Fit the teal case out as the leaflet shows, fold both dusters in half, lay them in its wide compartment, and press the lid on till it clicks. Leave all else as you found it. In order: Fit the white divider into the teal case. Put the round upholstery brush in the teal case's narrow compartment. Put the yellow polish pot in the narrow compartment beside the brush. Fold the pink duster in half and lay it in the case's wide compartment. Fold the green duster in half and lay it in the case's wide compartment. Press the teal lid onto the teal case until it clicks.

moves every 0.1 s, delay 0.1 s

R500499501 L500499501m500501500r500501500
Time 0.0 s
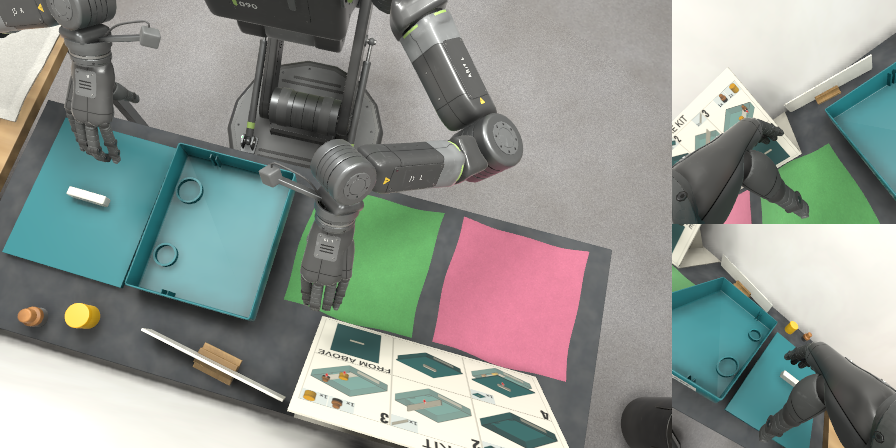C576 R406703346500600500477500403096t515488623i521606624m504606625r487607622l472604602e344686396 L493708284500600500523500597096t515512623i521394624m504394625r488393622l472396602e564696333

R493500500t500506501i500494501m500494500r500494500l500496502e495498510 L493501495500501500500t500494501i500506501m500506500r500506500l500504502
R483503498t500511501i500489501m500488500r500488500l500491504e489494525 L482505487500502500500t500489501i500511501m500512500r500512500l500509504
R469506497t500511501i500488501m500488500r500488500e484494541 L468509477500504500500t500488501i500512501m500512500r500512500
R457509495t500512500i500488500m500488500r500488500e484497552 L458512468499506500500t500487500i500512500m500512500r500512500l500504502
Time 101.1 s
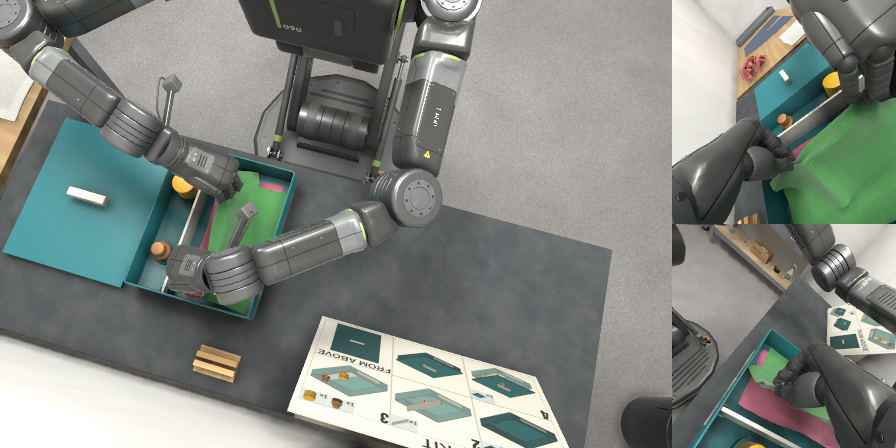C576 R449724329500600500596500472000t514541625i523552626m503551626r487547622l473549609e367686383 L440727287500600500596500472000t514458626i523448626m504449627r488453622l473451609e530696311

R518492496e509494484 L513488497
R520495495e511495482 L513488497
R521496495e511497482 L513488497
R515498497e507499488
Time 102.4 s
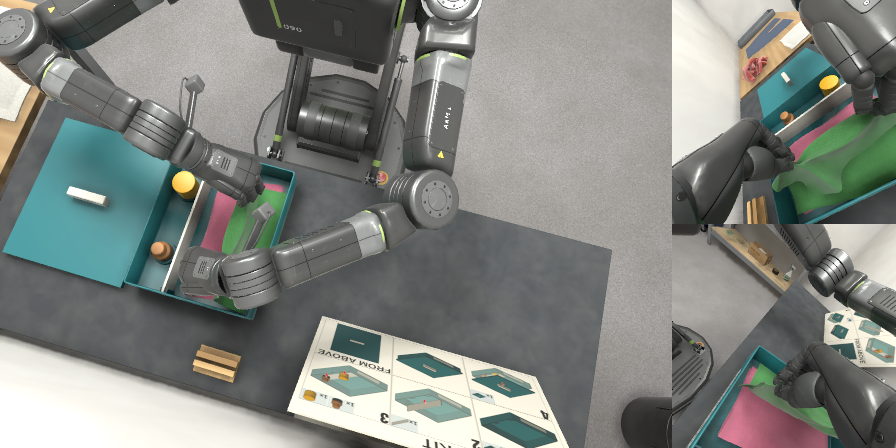C576 R459719326500600500596500472000t514541625i523552626m503550626r487547622l473549609e373683374 L447721285500600500596500472000t514458626i523448626m504449627r488453622l473451609e535694310

R505490500 L509490499
R508493498 L510490498
R511495497 L511490497
R515497496 L511490497
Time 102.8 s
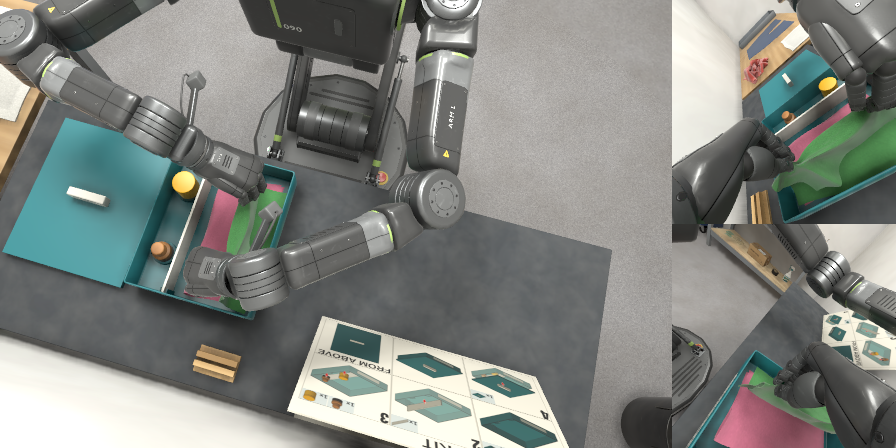C576 R461716325500600500596500472000t514541625i523552626m503550626r487547622l473549609e373682372 L451717284500600500596500472000t514458626i523448626m504449627r488453622l473451609e538692309

R517497496 L512492498
R518499497 L512494498
R517500497 L511496499
R515501497 L509497499
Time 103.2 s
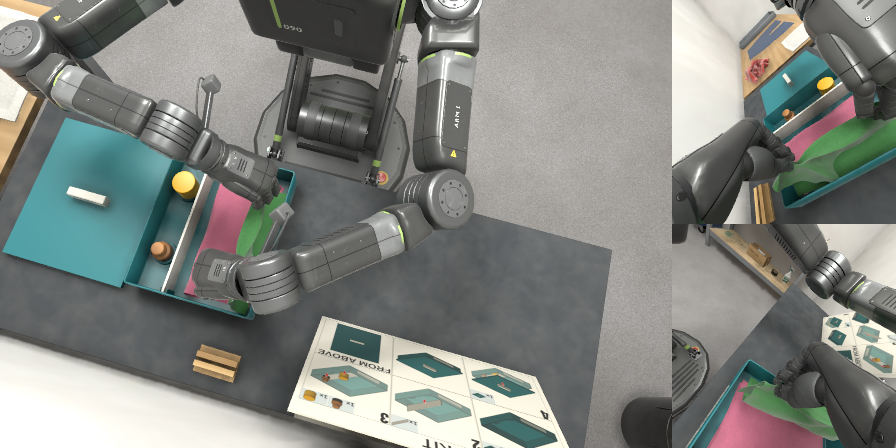C576 R468716324500600500596500472000t514541625i523552626m503550626r487547622l473549609e377681367 L455715283500600500596500472000t514458626i523448626m504449627r488453622l473451609e541691309

R513501497 L508498499
R511501498 L507498499
R509501499 L506499499
R505500500 L504499500
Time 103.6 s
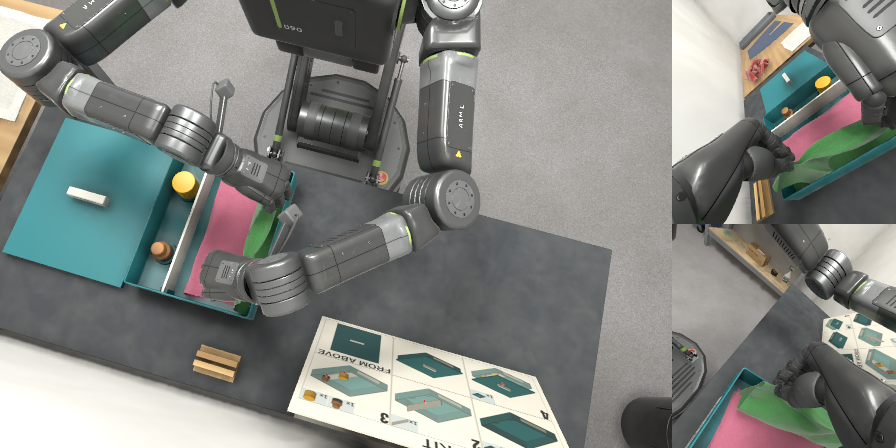C576 R472717322500600500596500472000t514541625i523552626m503550626r487547622l473549609e381681363 L458714282500600500596500472000t514458626i523448626m504449627r488453622l473451609e543691308

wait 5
L500499501
hold
hold
hold
hold
R501497501499499497500 L500496501499500498500
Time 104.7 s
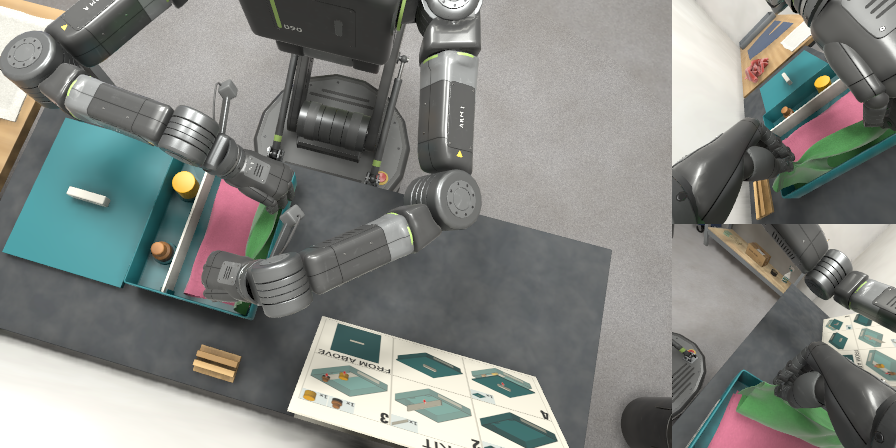C576 R473717322500600500596500472000t514541625i523552626m503550626r487547622l473549609e382681362 L458714282500600500596500472000t514458626i523448626m504449627r488453622l473451609e544692308

R500495501498500493500 L501493501499500495500
R500494501497500490500 L501491501498500493500
R500494501497500489500 L501491501498500493500
R501495501497500490500e491509512 L501491501498500493500
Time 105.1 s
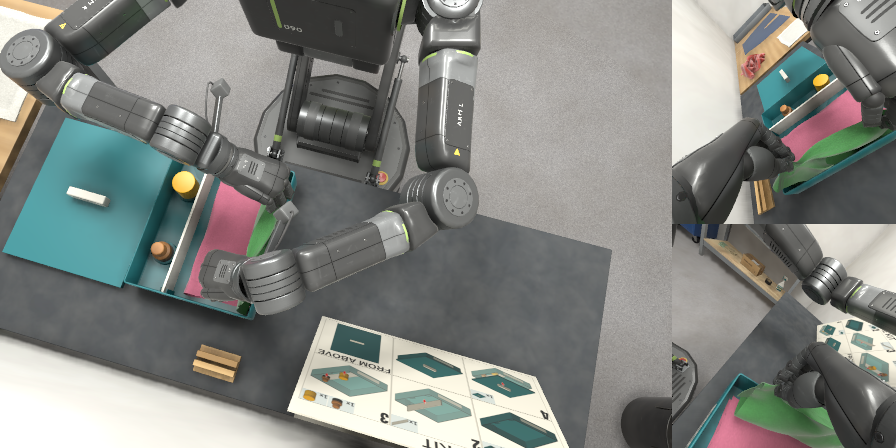C576 R474715322510599497596489472000t514541625i523552626m503550626r487547622l473549609e380684365 L459712282507600498596493472000t514458626i523448626m503449627r488453622l473451609e542689308

R501496501497500492500 L502493500498500494500
R501497501498500495500 L502495501
hold
R501499501
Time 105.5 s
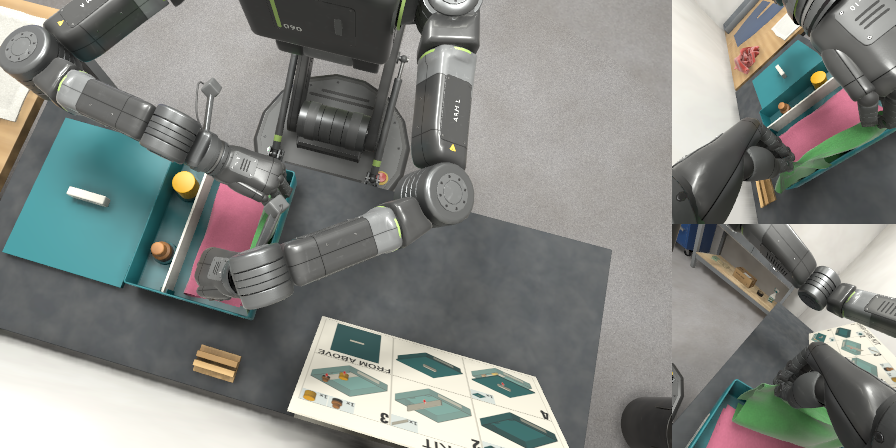C576 R474714322520598494594479473000t514541625i523552626m503550626r487547622l473549609e377687369 L459710282513599496595486473000t514458626i523448626m503449627r488453622l473451609e539685308

hold
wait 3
R502499501
hold
hold
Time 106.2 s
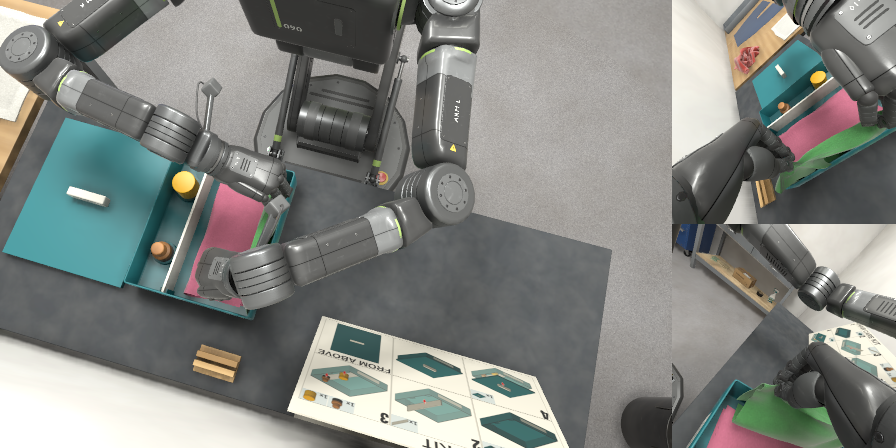C576 R474714322520598494594479473000t514541625i523552626m503550626r487547622l473549609e377687369 L459710282513599496595486473000t514458626i523448626m503449627r488453622l473451609e539685308

hold
R501503501 L501503500
R500506501 L501507500
R500508501 L501511500
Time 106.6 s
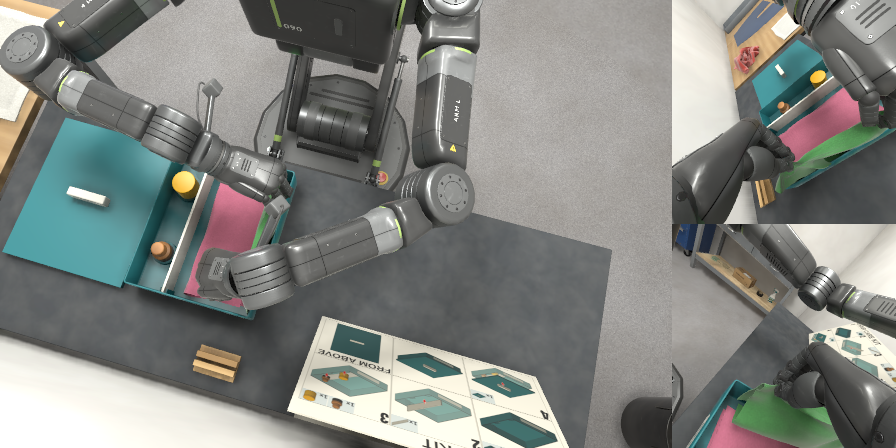C576 R474715322520598494594479473000t514541625i523552626m503550626r487547622l473549609e377687369 L460711282513599496595486473000t514458626i523448626m503449627r488453622l473451609e539685308

R498508500 L500512500
R495509501 L497512501
R491509502 L492511502
R488508504 L488511503e491502501
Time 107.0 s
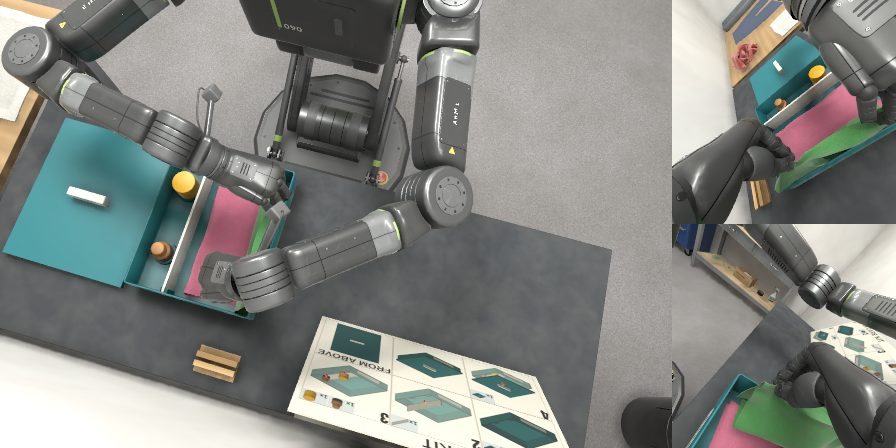C576 R473719322520598494594479473000t514541625i523552626m503550626r487547622l473549609e376689370 L459716281513599496595486473000t514458626i523448626m503449627r488453622l473451609e539688308

R486507504 L486510504
R486508505 L485509505
R487508505 L485510506
R489509504 L486511505
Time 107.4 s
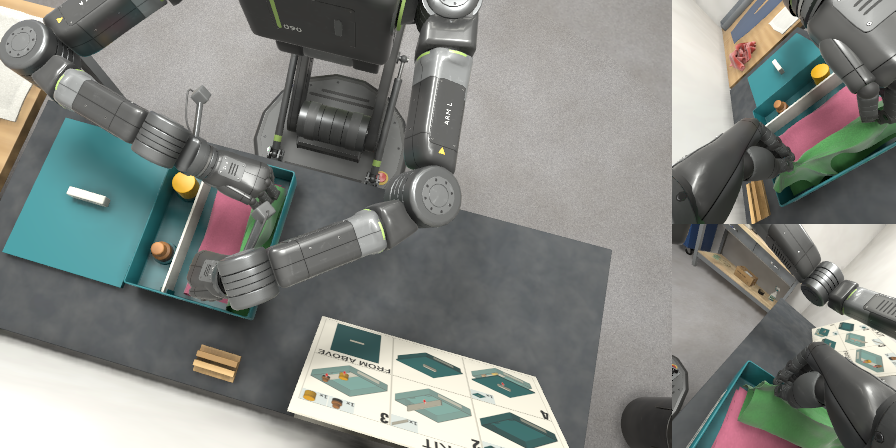C576 R467723324520598494594479473000t514541625i523552626m503550626r487547622l473549609e373692375 L453721283514599496595486473000t514458626i523448626m503449627r488453622l473451609e535689309

R490510504 L487511505
R490511504 L488511504
R490511504 L489511504
R491510503 L490510504
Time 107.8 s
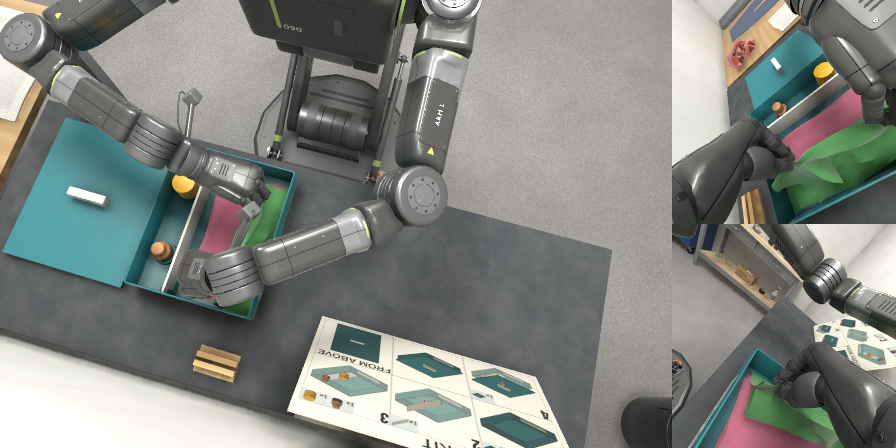C576 R462727325520598494594479473000t514541625i523552626m503550626r487547622l473549609e370694380 L447726284514599496595486473000t514458626i523448626m503449627r488453622l473451609e530691310

R492509503 L492509504
R493508503 L493508503
R495507503 L495506503
R498504502 L497503502
